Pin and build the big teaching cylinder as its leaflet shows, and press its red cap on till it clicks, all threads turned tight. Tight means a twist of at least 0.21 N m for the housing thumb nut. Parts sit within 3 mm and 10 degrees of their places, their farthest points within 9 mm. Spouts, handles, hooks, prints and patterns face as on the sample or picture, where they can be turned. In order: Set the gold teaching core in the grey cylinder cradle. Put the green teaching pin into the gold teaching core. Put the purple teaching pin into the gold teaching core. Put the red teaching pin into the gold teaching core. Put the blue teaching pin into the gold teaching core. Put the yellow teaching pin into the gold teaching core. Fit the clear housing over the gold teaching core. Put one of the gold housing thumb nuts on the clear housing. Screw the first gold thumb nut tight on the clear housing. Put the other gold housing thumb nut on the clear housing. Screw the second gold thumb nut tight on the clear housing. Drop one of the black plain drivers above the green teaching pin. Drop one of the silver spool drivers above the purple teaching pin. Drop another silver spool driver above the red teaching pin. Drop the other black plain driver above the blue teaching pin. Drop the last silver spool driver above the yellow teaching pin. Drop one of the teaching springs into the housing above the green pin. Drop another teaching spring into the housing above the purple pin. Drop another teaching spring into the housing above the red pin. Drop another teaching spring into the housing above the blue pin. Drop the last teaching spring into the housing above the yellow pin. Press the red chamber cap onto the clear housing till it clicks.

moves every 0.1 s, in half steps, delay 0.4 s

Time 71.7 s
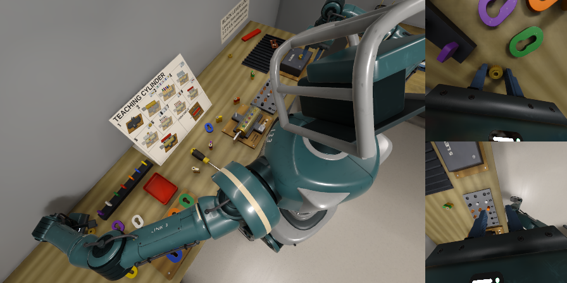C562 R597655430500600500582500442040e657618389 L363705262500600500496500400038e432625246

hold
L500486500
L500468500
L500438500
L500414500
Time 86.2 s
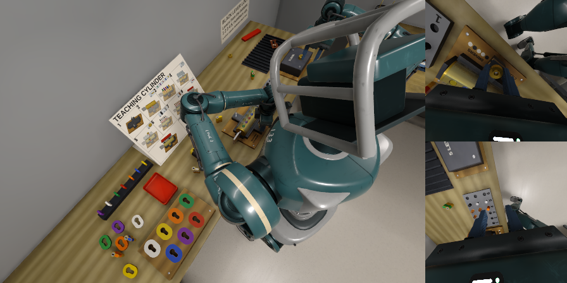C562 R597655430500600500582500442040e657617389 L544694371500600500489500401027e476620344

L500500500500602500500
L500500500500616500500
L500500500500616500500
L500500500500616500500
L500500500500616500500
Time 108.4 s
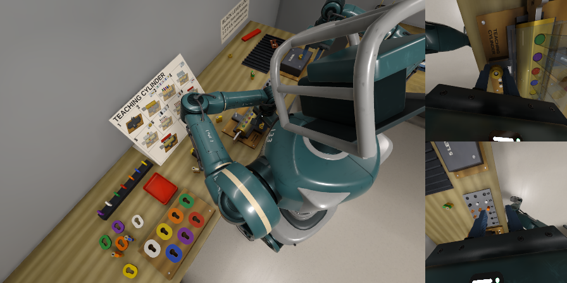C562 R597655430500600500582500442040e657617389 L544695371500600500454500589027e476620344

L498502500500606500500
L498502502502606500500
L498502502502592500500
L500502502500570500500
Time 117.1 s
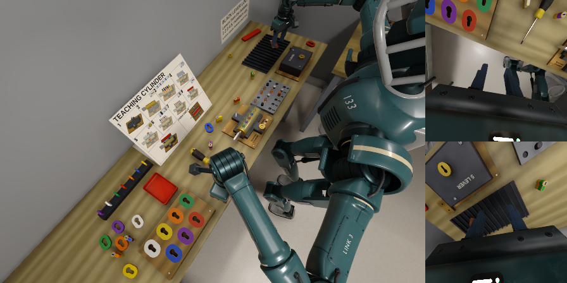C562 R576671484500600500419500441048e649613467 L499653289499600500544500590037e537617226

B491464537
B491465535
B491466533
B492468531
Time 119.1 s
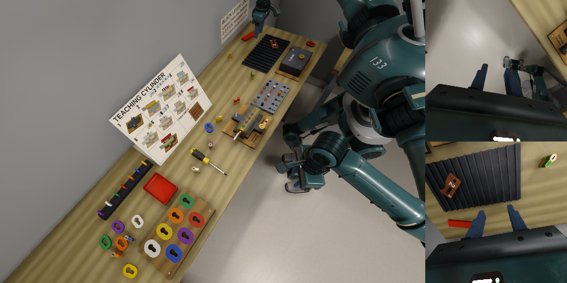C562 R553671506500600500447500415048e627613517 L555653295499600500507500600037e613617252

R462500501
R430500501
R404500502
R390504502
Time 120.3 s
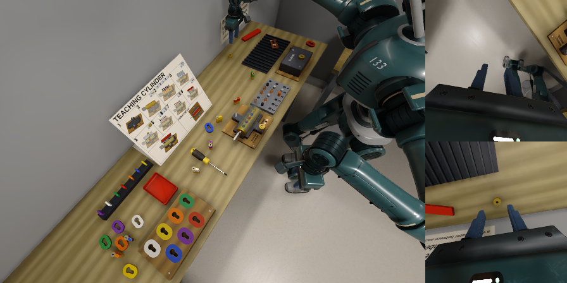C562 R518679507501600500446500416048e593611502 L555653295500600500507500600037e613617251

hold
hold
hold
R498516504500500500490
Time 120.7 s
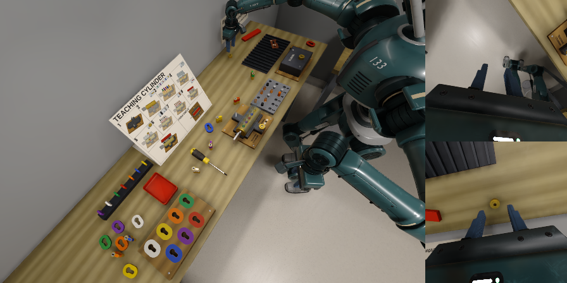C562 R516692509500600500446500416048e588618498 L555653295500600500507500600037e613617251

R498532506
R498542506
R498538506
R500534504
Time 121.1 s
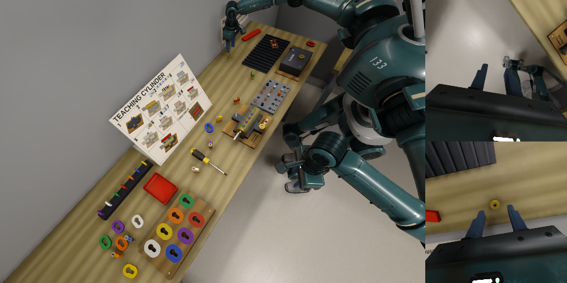C562 R516693509500600500446500416048e588619498 L555653295500600500507500600037e613617251

R500532502
R500530500
R500526500
R500516500
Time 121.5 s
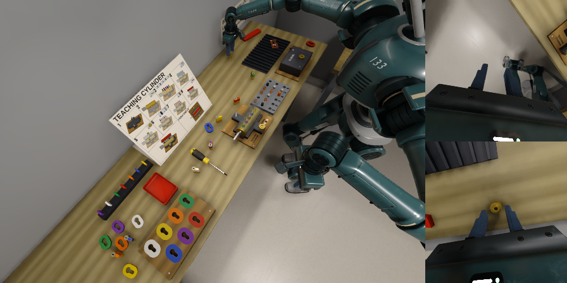C562 R516701510500600500447500415038e586623496 L555653295500600500507500600037e613617251

hold
hold
R500502500500500500462
hold
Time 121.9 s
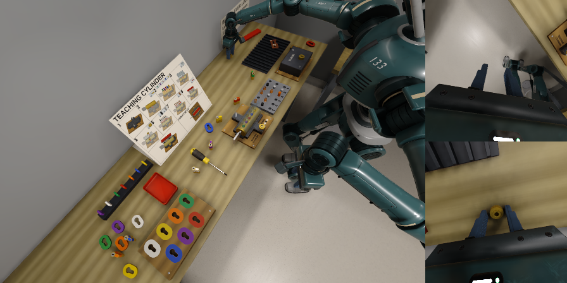C562 R516707510500600500447500415038e585627495 L555653295500600500507500600037e613617251

hold
hold
hold
hold
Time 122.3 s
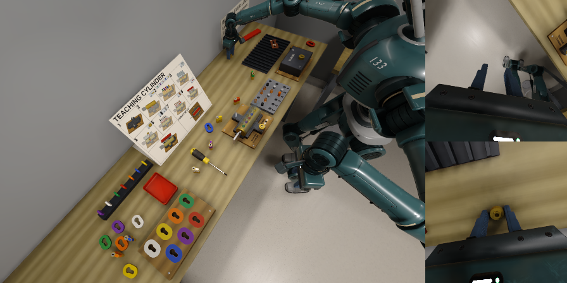C562 R516707511500600500447500416030e585627494 L555653295500600500507500600037e613617251

R500486500
R500468498
R504438498
R508414496
R512394494
R512390488
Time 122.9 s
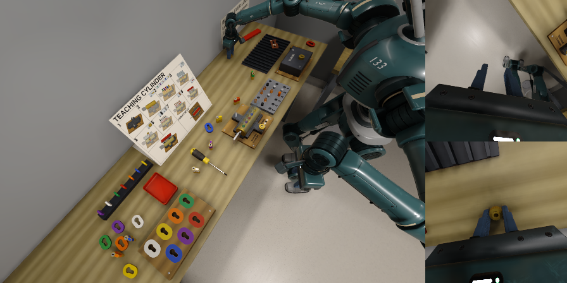C562 R516706510500600500447500415026e585627495 L555653295500600500507500600037e613617251

R511400466500494500500e522446514
R509418440500486500500e514452506
R504450412500478500500e504466498
R500480396500474498500e492480488
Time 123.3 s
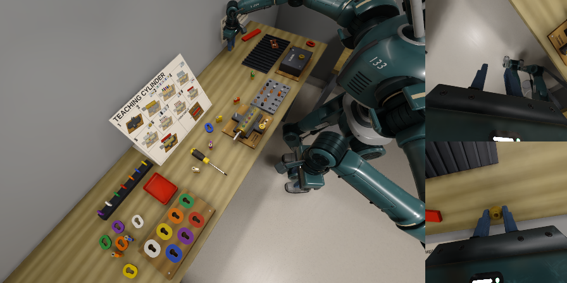C562 R517690510500600500447500415026e590617499 L555653295500600500507500600037e613617251

R498496388500474498500
R498498386498472500500
R500498386498472500500
R500500384498472500500
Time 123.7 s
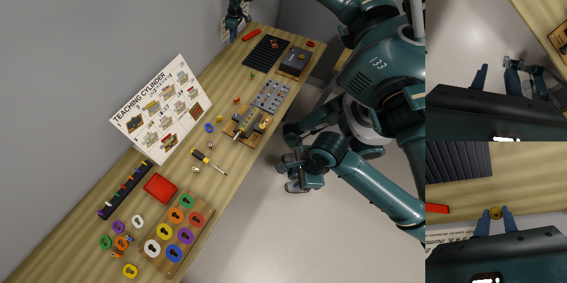C562 R518673501499600500452500412026e593608501 L555653295500600500507500600037e612617251

R498500386500472500500
R498500386500472500500e465488457
R500500386500472500500e463488451
R500498386500472500500e461494447
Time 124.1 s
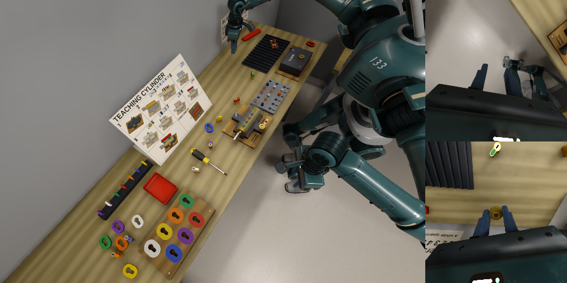C562 R518672474500600500473500404026e589606497 L555653295500600500507500600037e612617251

R500500388498474500500e461496443
R498500386498472500500
R498500384500472500500
R498498386500472500500
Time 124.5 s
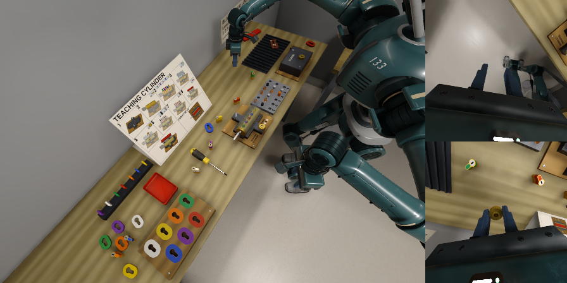C562 R517672453500600500490500400026e581604488 L555653295500600500507501600037e612617251

R500498388500472500500
R500500388498472502500
R498506392498474502500
R498516398500476500500
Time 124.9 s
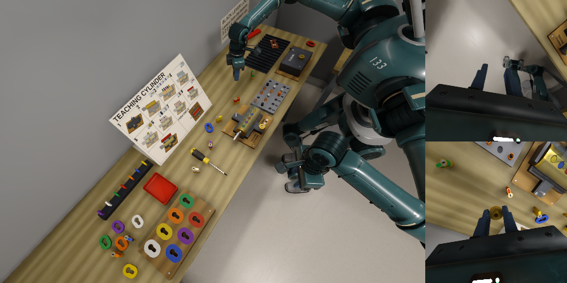C562 R517672426500600500513500401026e573604474 L555653295500600500507501600037e612617252

R499530426500482500500
R499544452500488500500e493518456
R498554478e496522476
R500554490
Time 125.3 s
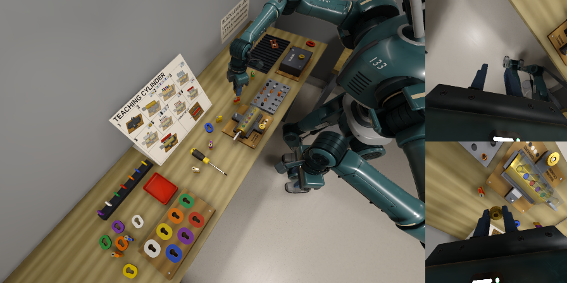C562 R516672403500600499533499406026e566606458 L555653295500600500507501600037e612617252

R500550496
R500540500
R498522502
hold
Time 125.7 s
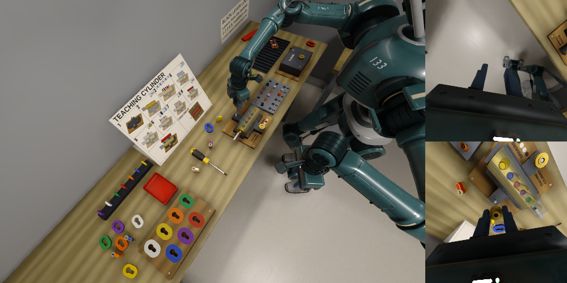C562 R516679392500600500542500409026e564610447 L555653295500600500507500600037e613617252

R500500500
hold
hold
R500502502500498500500
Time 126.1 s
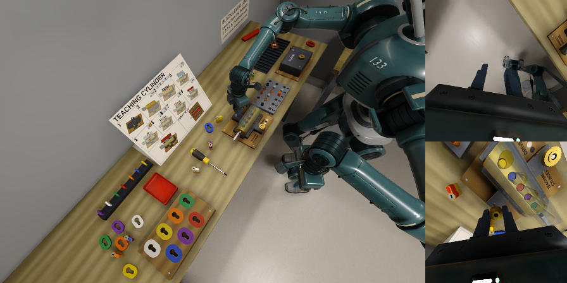C562 R516689391500600500542500409026e563615446 L555653295500600500507500600037e613617251

R500508504
R500510504
R500510504
R500510504500498502500
R500510504
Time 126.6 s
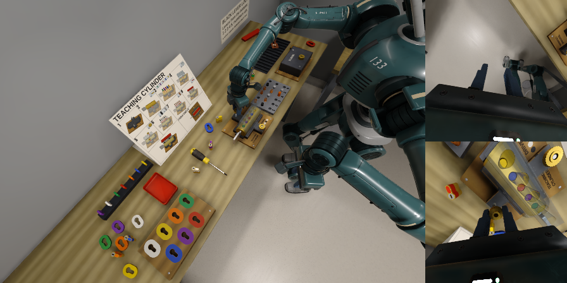C562 R516689391500600500542500409026e563615446 L555653295500600500507500600037e613617251

R498510502
R496510500
R496512498
R500510498
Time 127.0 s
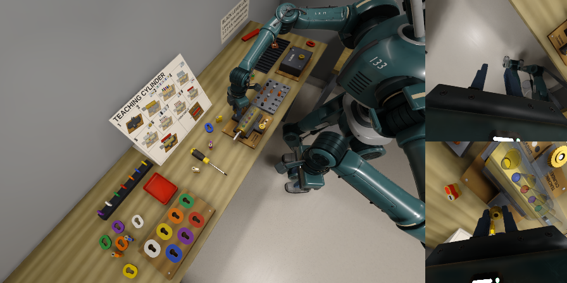C562 R516692392499600500543500410026e563616446 L555653295500600500507500600037e613617251

R502510500
R500510500
R500510500
R500506500
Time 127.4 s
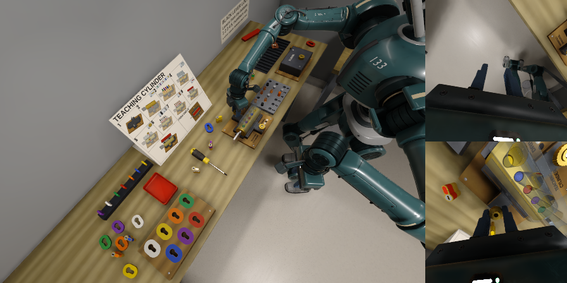C562 R515694392499600500543500410026e563618446 L555653295500600500507500600037e613617251

hold
hold
R500504500500546498500
R500506500500592498500
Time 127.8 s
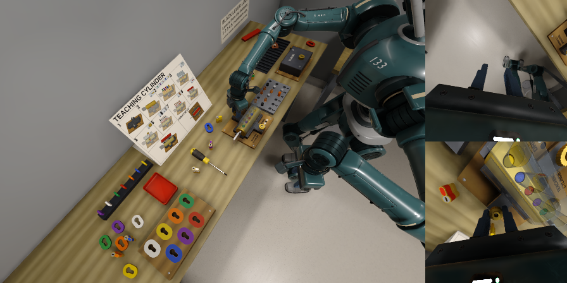C562 R515695392499600500543500410026e563619446 L555653295499600500507500600037e613617251

R500506500500616498500
R500506500500616498500
R500506500498614498500e500492496
R500506500498616500500
R500506500500616500500
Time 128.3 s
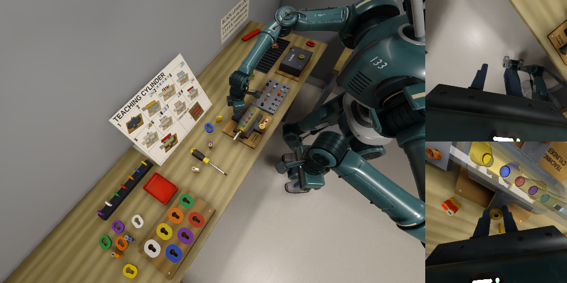C562 R515695392500600500514500401026e563618445 L555653295499600500507500600037e613617251

R500506500500618498500
R500506500498618498500
R500506500498618500500e500488494
R500506500500618500500
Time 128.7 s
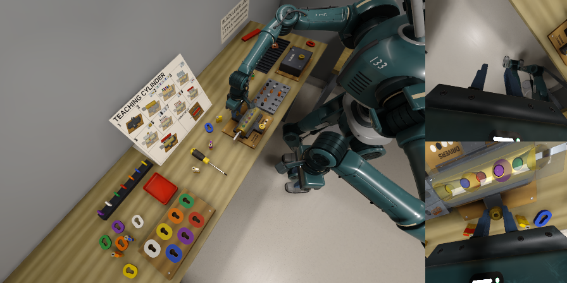C562 R515695392500600500429500430026e563616444 L555653295500600500507500600037e613617251

R500506500500618498500
R500506500498616498500
R500506500498618498500
R500506500500616498500
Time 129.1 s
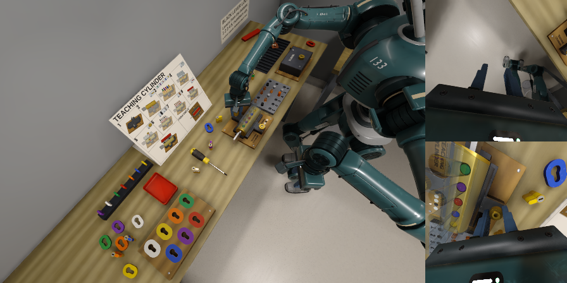C562 R515695392499600500400499506026e563615444 L555653295499600500507500600037e613617251

R500506500500616498500e502486486
R500506500500614498500
R500506500500616500500
R500506500498616500500e500498500
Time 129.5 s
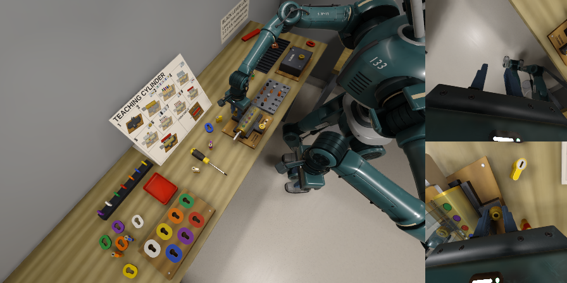C562 R515696392500600500437500578026e563612442 L555653295499600500507500600037e613617252

R500506500498618498500
R500506500498618498500e500504502
R500506500498618500500e498506504
R500506500500616500500
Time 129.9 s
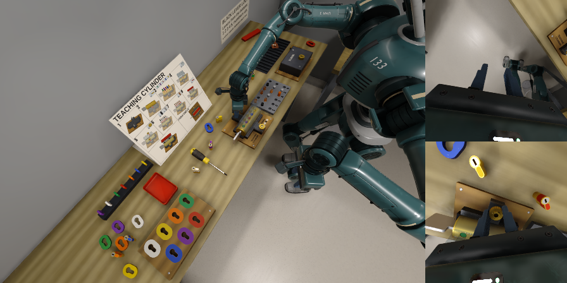C562 R515696392499600500514500599026e564609440 L555653295499600500507500600037e612617251

R500506500498616498500e500502500
R500506500498618498500
R500506500498608498500
R500506500500570500500
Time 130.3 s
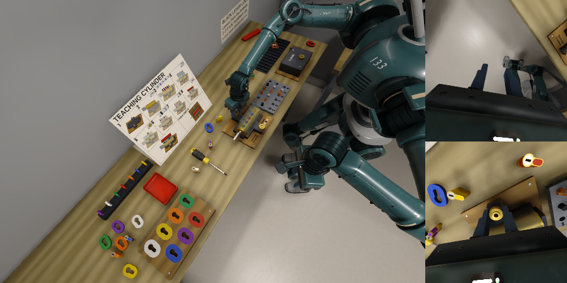C562 R515696392499600500583500556026e564609440 L555653295499600500507500600037e613617251

R500506500500528500500
hold
hold
R500500500
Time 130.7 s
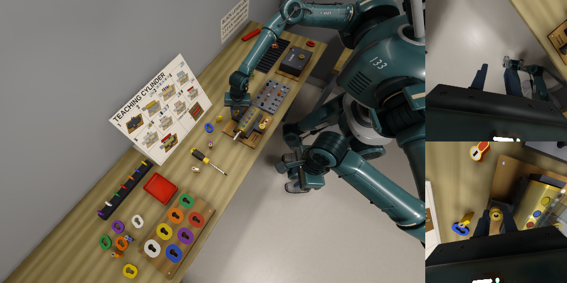C562 R515696392499600500598501482026e564608439 L555653295499600500507500600037e613617251

hold
hold
hold
R500500500500500500510
R500500500500500500509
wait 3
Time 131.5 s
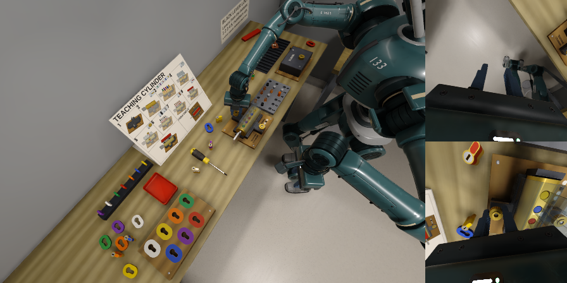C562 R515696392499600500597501477026e564608439 L555653295500600500507500600037e612617251

R500502500500488500500
R500502500500470500500
R500502500500440500500
R500500500502410500500
R502500500502396500500
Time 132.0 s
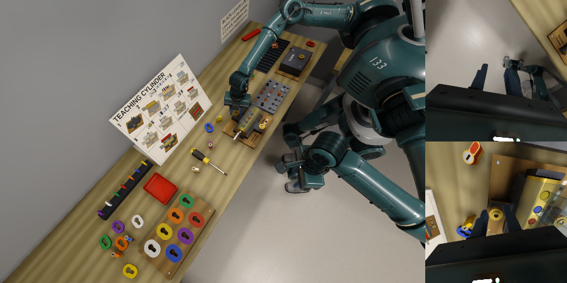C562 R515696392499600500597501477035e564608439 L555653295500600500507500600037e613617252

R500500500500390502500
R500500500500388502500
R500500500500388500500
R500500500502390500500
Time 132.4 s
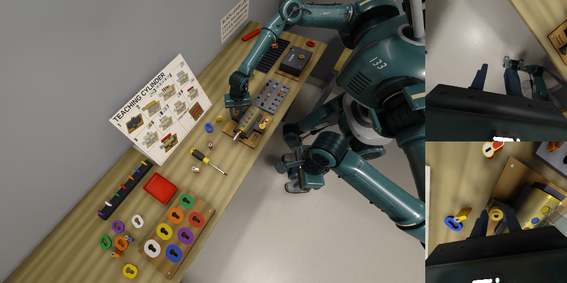C562 R515696392500600500600500508035e564610440 L555653295500600500507500600037e613617252

R500500500500388502500
R500502500500388502500
R500500500500388502500
R500500500502388500500
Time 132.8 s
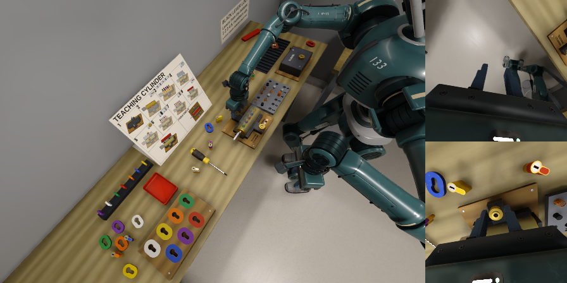C562 R515696392500600500557500582035e563613442 L555653295500600500507500600037e613617251

R500500500502388500500e500506500
R500500500500390500500
R500500500500388502500
R500500500500388502500
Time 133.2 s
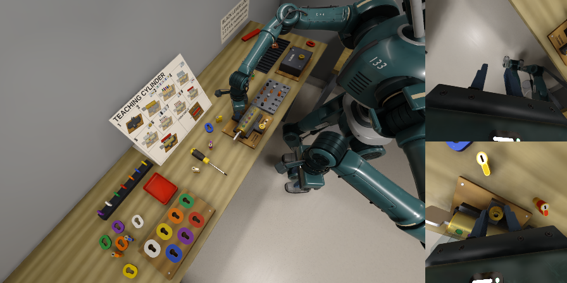C562 R515696392500600500490500600035e563615444 L555653295500600500507500600037e613617251

R500500500500388502500
R500500500500390500500
R500500500502388500500
R498500500502390502500
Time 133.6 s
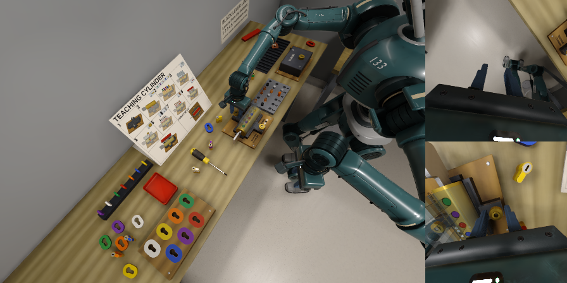C562 R515696392500600500416500554035e563617445 L555653295500600500507500600037e613617251

R500500498500386502500e498502498
R500500500500388500500
R500500500500388500500
R500502502502390500500
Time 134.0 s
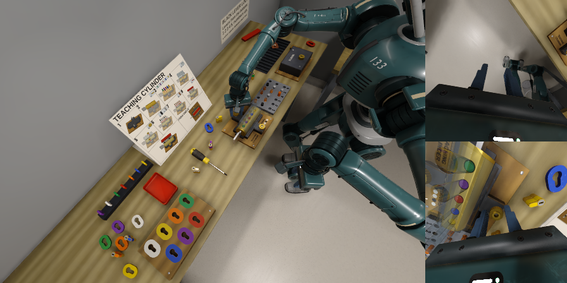C562 R515696392500600500403500477035e563619445 L555653295500600500507500600037e613617251

R500500500502390502500
R500500500500390502500
R500500500500392500500
R500500500500426500500
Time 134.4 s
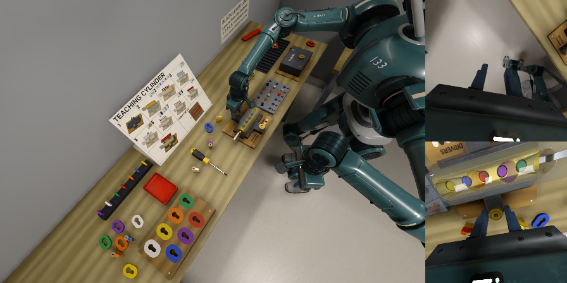C562 R515696392500600500450500413035e563620446 L555653295500600500507500600037e613617251

R500500500500466500500
hold
R500500500500500500465
hold
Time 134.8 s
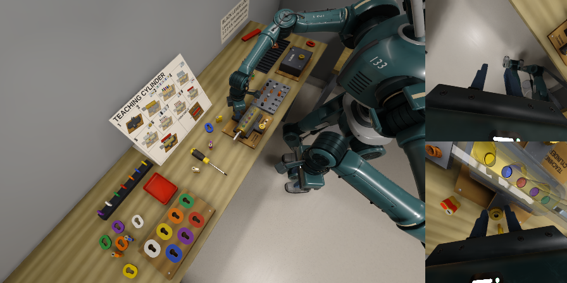C562 R515696392500600500517500401035e563621446 L555653295500600500507500600037e613617251

hold
hold
R500500500500502500500
R500500500500538500500
